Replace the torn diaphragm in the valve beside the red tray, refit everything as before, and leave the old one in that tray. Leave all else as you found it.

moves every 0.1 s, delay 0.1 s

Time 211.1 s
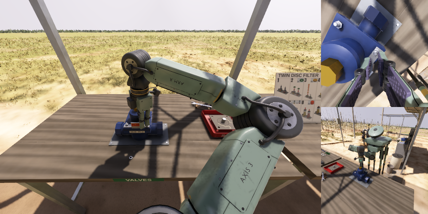C536 R483580336497600503561504421015e564545297

hold
hold
hold
R500500500500487499504
R500501500501476499500e499514510
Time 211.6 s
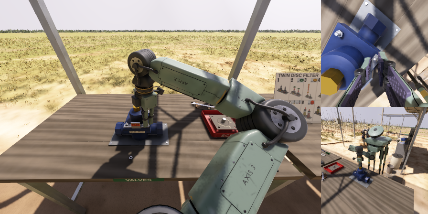C536 R485580337497600503562504421015e565546298

R500504500501478499500
R500508500501486500500
R500506500500494500500
hold
hold
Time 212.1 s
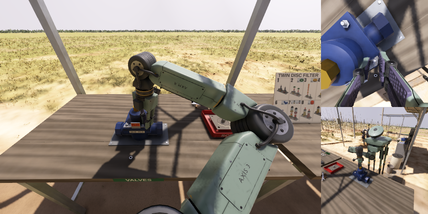C536 R485582337497600503581505441019e565551300

hold
R500500500500500500481
hold
hold
hold
hold
